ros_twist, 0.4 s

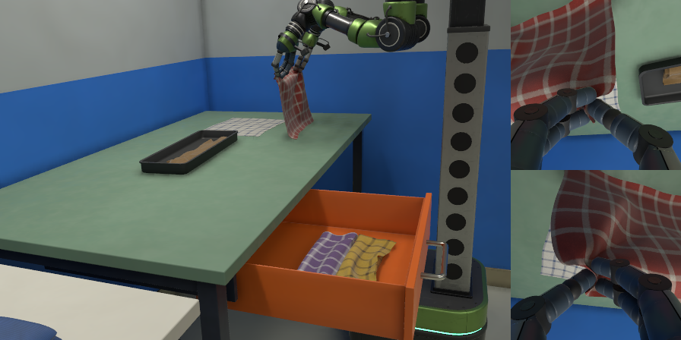R 494 -124 1029, 38 17 -91, -40 92 0, 0, tips 0 -9 145, 12 4 147, -12 6 147. L 492 117 1033, 39 -17 -91, 34 94 -2, 0, tips 0 1 144, 12 -8 147, -12 -12 144. Base. Camera -102 1796 1204, 37 -88 -28, -93 -37 -5

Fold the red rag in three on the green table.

right_twist: {linear: {x: 0.061, y: 0.007, z: 0.113}, angular: {x: 0.01, y: -0.12, z: 0.00}}
right_gripper: {position: 0.000}
right_thumb: {thumb_x: 0.000, thumb_y: 0.000, thumb_z: 0.000}
right_index: {index_x: 0.000, index_y: 0.000, index_z: 0.000}
right_middle: {middle_x: 0.000, middle_y: 0.000, middle_z: 0.000}
left_twist: {linear: {x: 0.062, y: 0.006, z: 0.112}, angular: {x: 0.00, y: -0.13, z: 0.02}}
left_gripper: {position: 0.000}
left_thumb: {thumb_x: 0.000, thumb_y: 0.000, thumb_z: 0.000}
left_index: {index_x: 0.000, index_y: 0.000, index_z: 0.000}
left_middle: {middle_x: 0.000, middle_y: 0.000, middle_z: 0.000}
cmd_vel: {linear: {x: 0.000, y: 0.000}, angular: {z: 0.000}}
